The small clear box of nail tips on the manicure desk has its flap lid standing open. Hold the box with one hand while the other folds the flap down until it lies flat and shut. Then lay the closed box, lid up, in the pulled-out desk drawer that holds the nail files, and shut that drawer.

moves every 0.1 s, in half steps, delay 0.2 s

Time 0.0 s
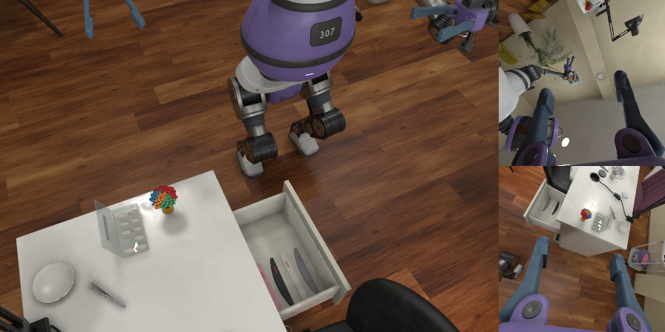C556 R426633430526573437414488450100e412643527 L606635446404507473526486404100e665686519

hold
R500506500 L500506500
R500518500e500518500 L500518500e500518500
R500534500e500534498 L500534500e500534500
R500546500e500544502 L500546500e500544502
R500550500e500544504 L500550500e498546504
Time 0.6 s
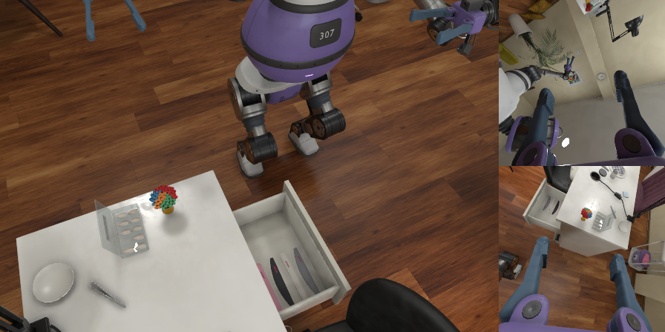C556 R426636430526573437414488450100e412644527 L606638446404507473526486404100e664688519

R500546500e500542502 L500546500e498544502
R500538500e500538500 L500538500e500538500
R500536500e500538500 L500536500e500536498
R500534500e500536500 L500534500e502536498
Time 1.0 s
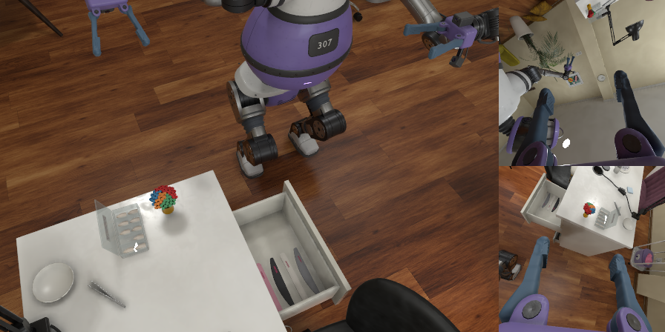C556 R426647430526573437414488450100e412654528 L606649446404507473526486404100e664698520

R500528500e497534494 L500528500e503534494
Re498518496
hold
hold
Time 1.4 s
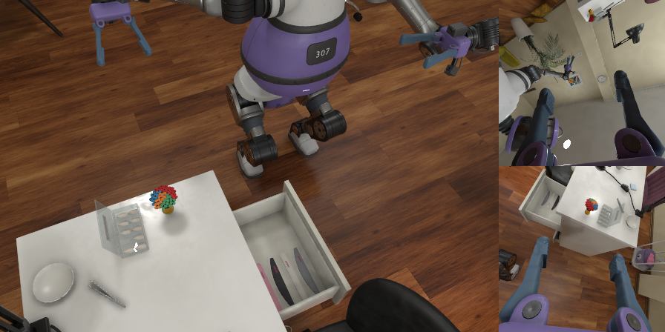C556 R426653430526573437414488450100e412662528 L606655446404507473526486404100e665706519

hold
hold
R499508486 L493514493490500497500
R497516470502502500500 L484526483479498494500
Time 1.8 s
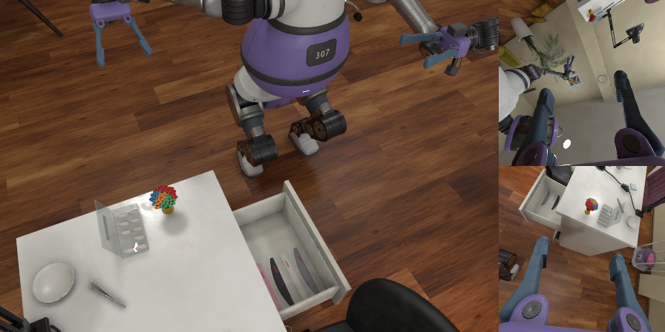C556 R426653430526573437414488450100e412662527 L606655446404507473526486404100e665706519

R495526450502502502500 L478534476473498491500
R494534434502502502500 L475538474469498489500
R493540422504504502500 L475542472467496489500
R492544416504504504500e490494439 L475544470467496487500
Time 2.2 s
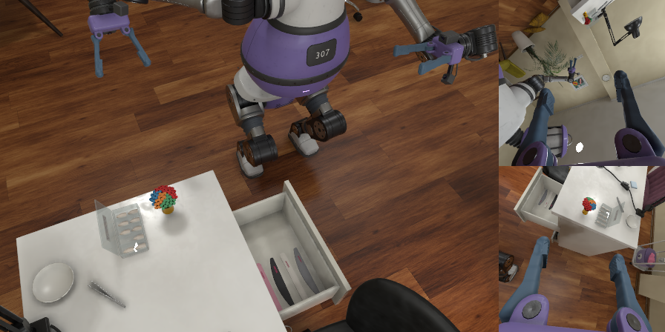C556 R425657422525574438414488451100e411661524 L602661442405508471526469408100e662709518

R492544414504504504500 L475542470467498487500
R492544414504506504500 L475542472465498487500
R492546412506506503500 L477544472465496489500
R492544412509506505500 L475540472467496489500
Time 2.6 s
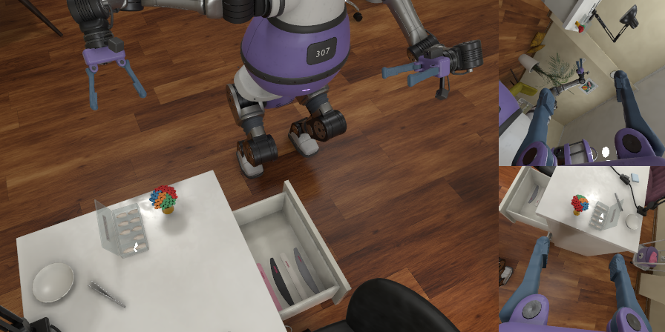C556 R423667403523577440413489453100e409659510 L596670436406508467523444420100e656713518

R490544415509508505500 L473542472467498487500
R490544415509510505500e514504414 L475542470467498487500
R492544414511512507500 L475542472467496489500
R492544414511512507500 L475540472467496489500
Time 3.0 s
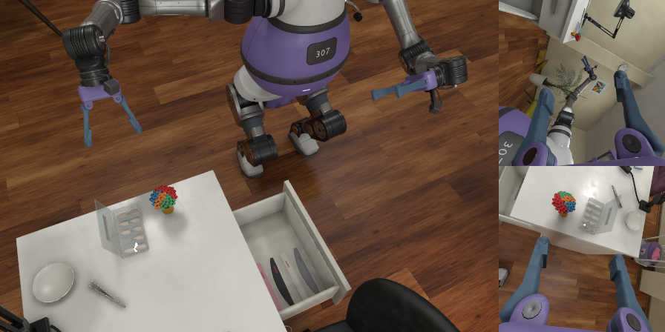C556 R421677384517582445411489456100e410656493 L591679430407507463519424438100e650718517

R490540421511510507500 L475540472465498487500
R491536431511508507500 L475542472467498487500
R495528446507508505500 L475542472467496489500
R497516464504506504500 L477538474469496489500
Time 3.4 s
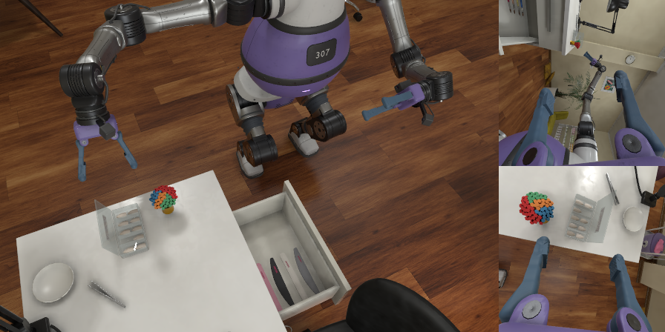C556 R419686366510587452408489461100e416659473 L585688423409505460512409461100e643723516

R496506482 L487522485479498492500
R499502494 L495508494
hold
hold
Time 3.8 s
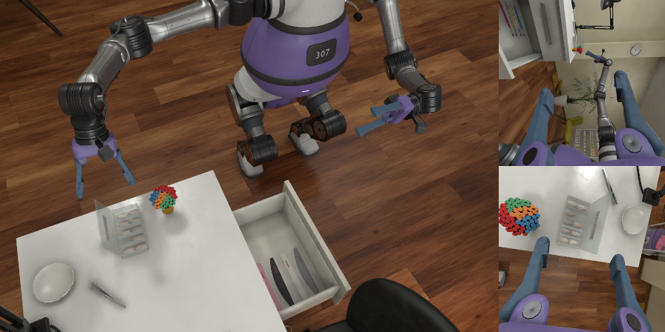C556 R419690360507589454408488464100e421661462 L581695419410503458507402479100e637725516

R501516494 L496506496496500498500
R503532486 L491514491488498497500
R504550480 L486524483481498494500
R508560479 L484528479477498492500
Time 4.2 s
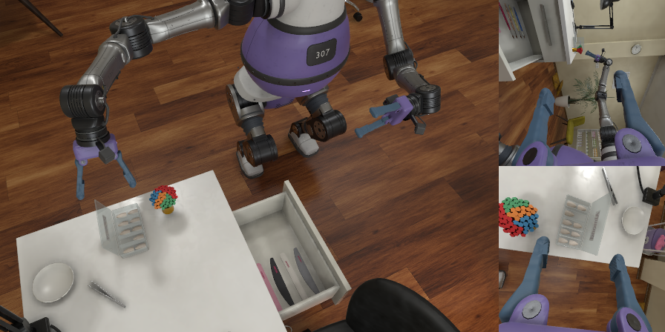C556 R419692359506589454408488464100e421661462 L581696418410502457506402482100e637725516

R513560485498500500500 L484524481479498492500
R511556491 L489518487484498496500
R508548497 L493510495
R508548499 L498504498498500498500
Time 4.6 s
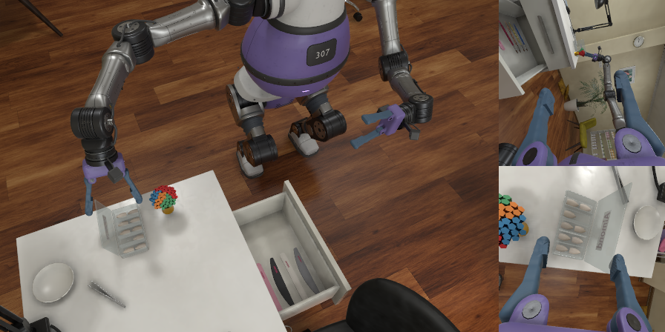C556 R421704355506588453408487464100e423663460 L577701414410500456501400497100e632726515

R504538502
R504528502500500500482
R504518502
R506508501500500500464
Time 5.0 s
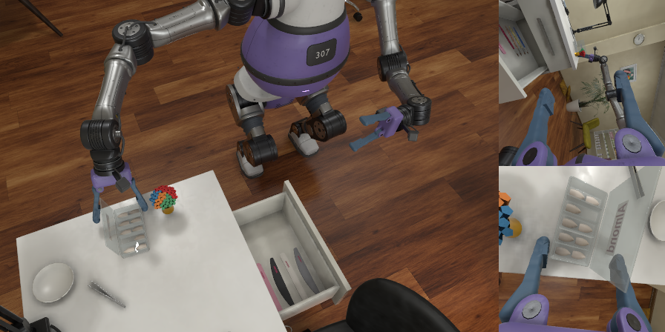C556 R422713355506588453408487464100e422664461 L577702414410500456500400500100e631727515

R506500503
R506500503
hold
R502500500500500500495
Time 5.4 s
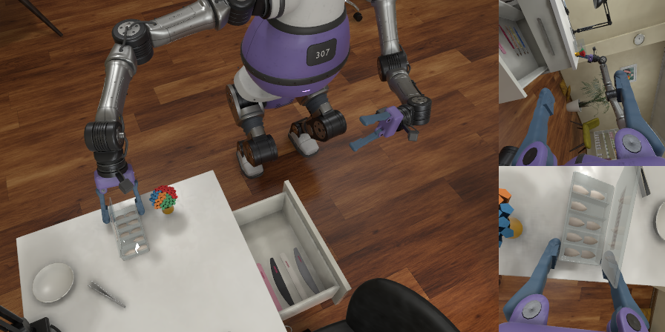C556 R423715355506588453407487464068e422664461 L577702414410500456500400500100e631727515

hold
hold
R500484500
R500466502
R503444506500496500500
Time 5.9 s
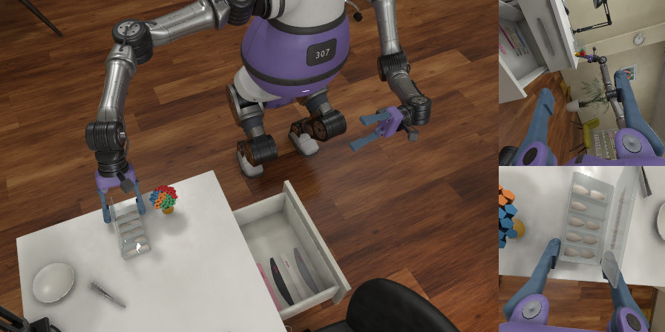C556 R424715355506588454407487464068e422664461 L577702414410500456500400500100e631727515

R503428512500494500500
R506420518500490500500
R514418521500488500500
R535430531500482500500
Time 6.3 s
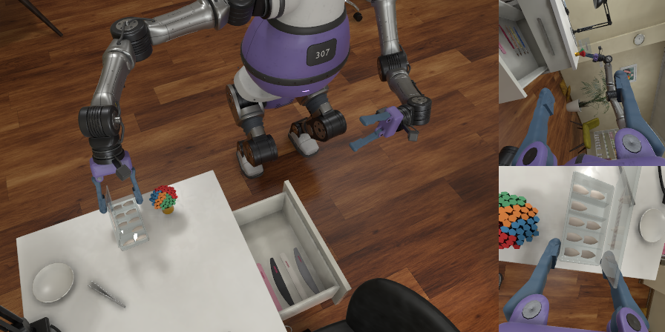C556 R424701357507588454409487461068e421663462 L577702414410500456500400500100e631727515

R556450541500476500500
R573478547500474500500
R585502548502472498500
R591514550502472498500
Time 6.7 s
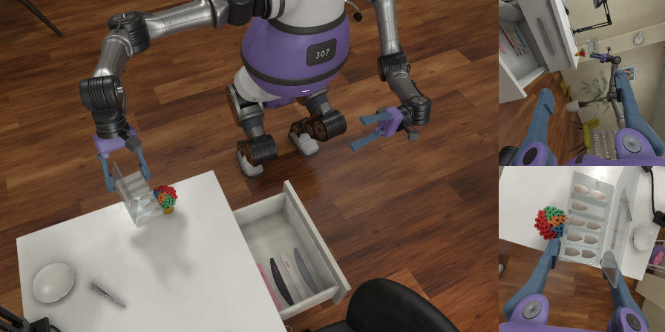C556 R433688365514588455416486448068e419660466 L577702414410500456500400500100e631727515

R593516549502472498500
R593516551500472498500
R591516550500472498500e493502511
R589516550502472500500
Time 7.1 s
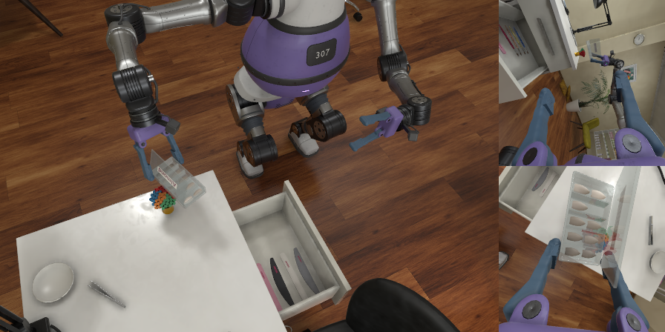C556 R453690376523588459428487432068e416658472 L577702414410500456500400500100e631727515

R591516550502472500500
R591516552502474498500
R591516552500474498500
R589516550500472500500
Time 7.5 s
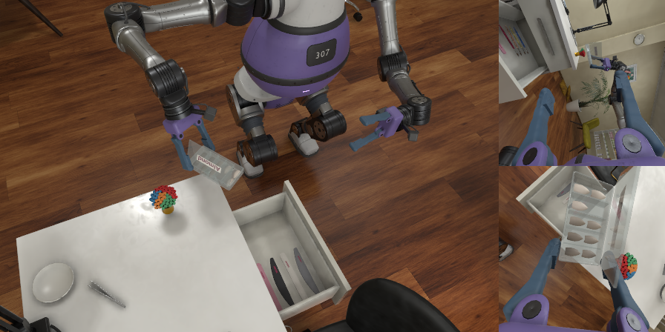C556 R473694387530589465444487418068e415659474 L577702414410500456500400500100e631727515

R589514550502472500500
R591514550502472498500
R589514550500472498500 L498500498
R589514550500472500500 L485498493
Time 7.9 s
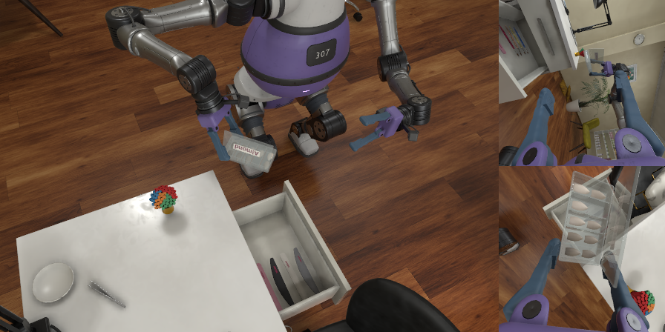C556 R493697398537589472462487408068e417659470 L577702414410500456500400500100e631727515

R587514550500474500500 L469498489
R587516550500474498500e528512453 L452500482
R587514550502474498500e531508449 L440500478
R583512546500474500500 L438500478
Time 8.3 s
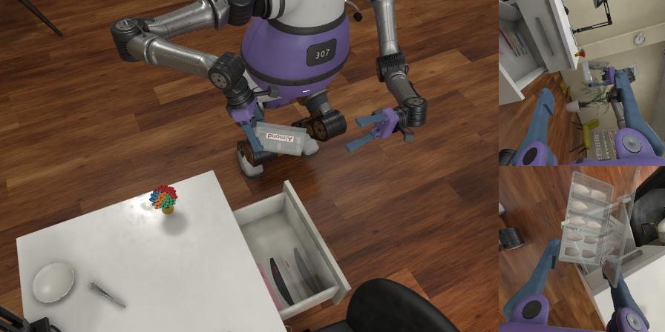C556 R513700409542589480482487403068e421663462 L572702412410500456500400500100e629726513

R576512543500476500500 L440502482
R562510536502482498500 L453500486e485490485
R547506528500486498500 L463500493e503490490
R526504516500492500500 L482500498e508494495
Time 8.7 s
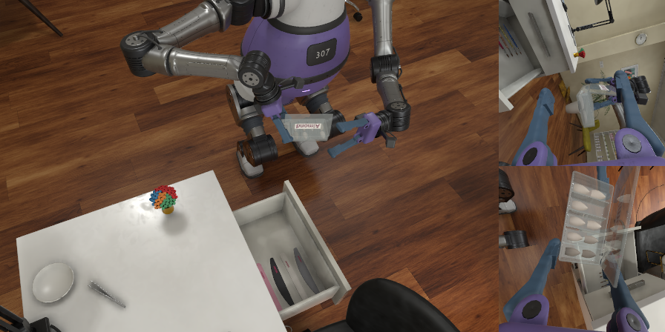C556 R531703419545589489500487401068e430665451 L559702408410500456500400500100e621724508

R509502505 L494500501
hold
hold
L499500514
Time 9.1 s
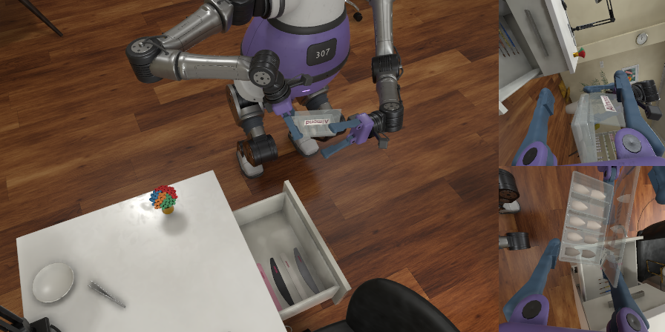C556 R535704422545589491505488401068e434667447 L555702407410500456500400500100e622723507

L497502528
L496502541
L494502547498502500497
L495502549
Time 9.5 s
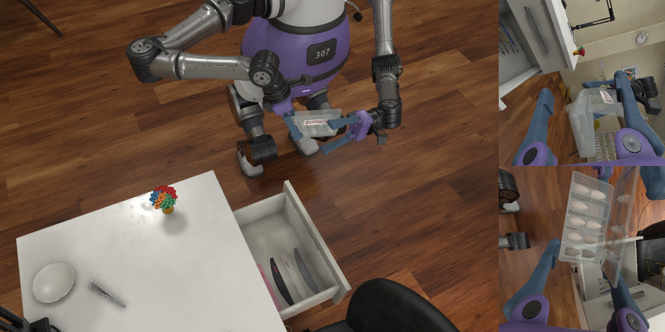C556 R535704422545589491505488401068e434667447 L555702411410500455500400500100e623725509

L494500545500500502472
L497500536
L497500530500502500463
L496500524
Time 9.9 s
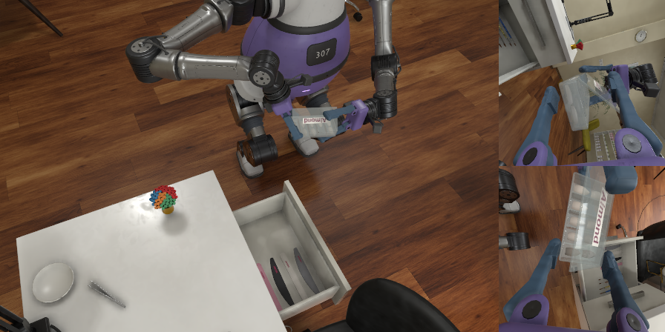C556 R535704422545589491505488401067e434667447 L554702421410499456501400500072e625730517

L498500520500500500475
L499502514
L499504510498500500484
L499506506
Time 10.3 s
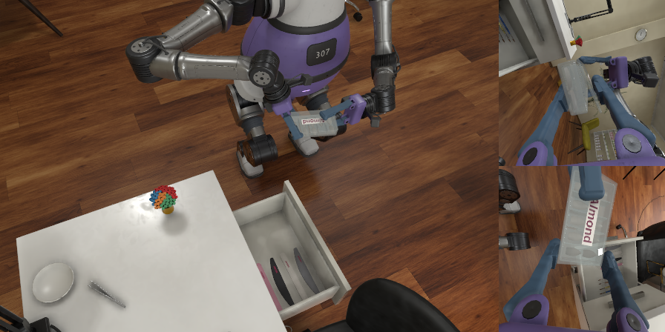C556 R535704422546589491506488401067e434667447 L553702426410500455500400500034e626732521

L500506504500502500500
hold
R499496494500504498500 L500504502500502500492
hold
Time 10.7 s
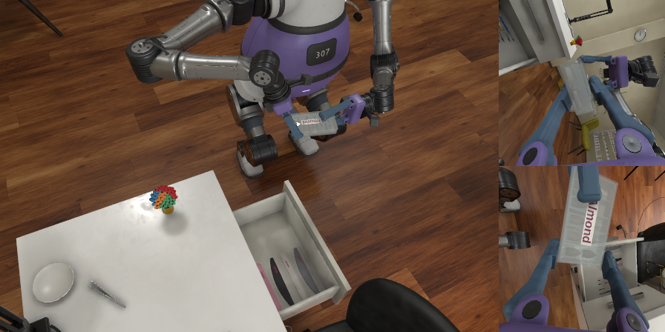C556 R536704422545589492507487401068e434667447 L553703427410499456501400500025e626733522

hold
L500500500500500500500
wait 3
L500502502500500500526
hold
hold
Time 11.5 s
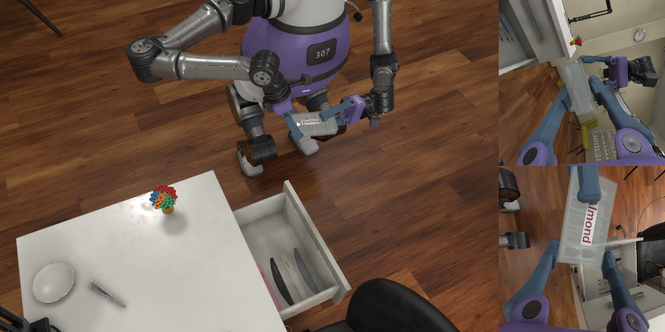C556 R536704422545589492506487401068e434667447 L553703427410498456502400500025e626733522

hold
hold
L517500508498500498500
R498500500500500500492 L536502519498502498508
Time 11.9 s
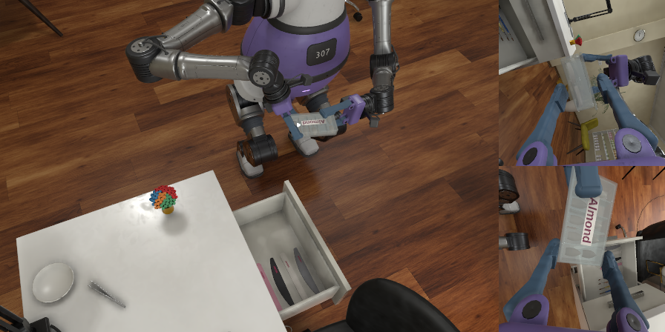C556 R535704422546588491505487401068e434667447 L553703427410498456502400500051e626733523

R498502496500506500500 L555502529
R497506490500516500500 L567500534500500500510
R496510482500526500500 L576496537
R494514478500532500500 L578492539500500500514
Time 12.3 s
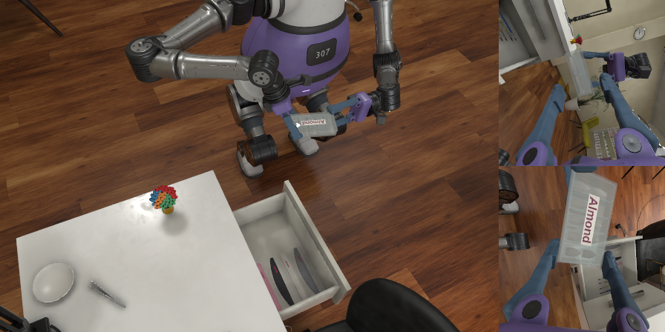C556 R535704421546588490503487401068e433667447 L560703431410499456501400501059e631734527

R494514478500534500500 L582488540
R494512478500536500500 L586482540500502500513
R494514476500536502500 L584482540
R492514477500536502500 L576482537500500500506
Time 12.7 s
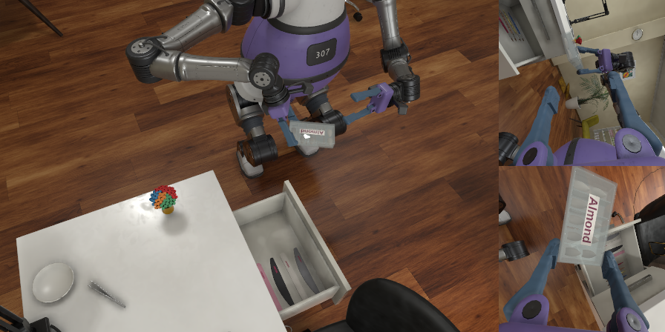C556 R534707417542589480481488403067e433667447 L578702439410499456501400501082e641734536

R492514477498536500500 L559484529
R492514477498536500500 L542490520
R492514477500536500500 L523496510
R492514477500536500500
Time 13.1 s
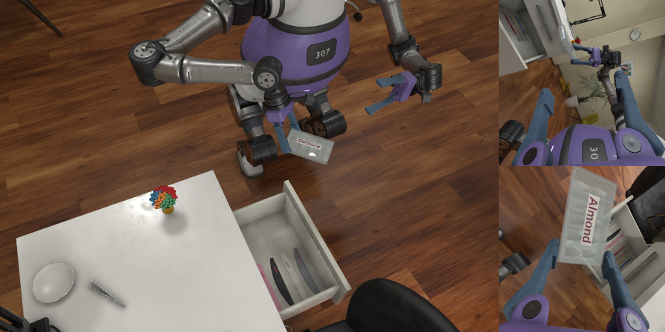C556 R532710412534589469455487412067e435669445 L594698447410500455500400501100e649732544

R494516478500536500500
R494518478498536502500
R492520481498536502500
R490522481500536500500e521502486
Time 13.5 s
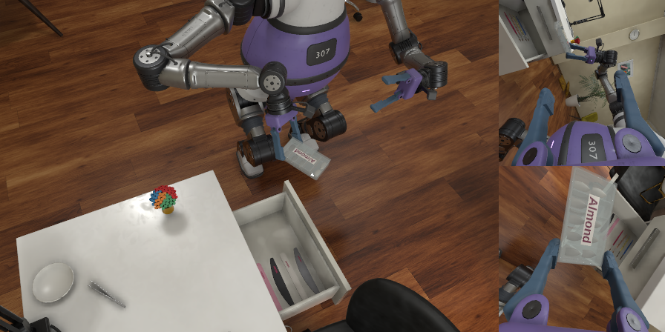C556 R531713407525589461432487428067e439671443 L597698448410499456500400501100e651731546

R492522481500536500500e519506486 L500498500
R492520479500536500500e523512486
R492524481500536500500
R492524481498536502500
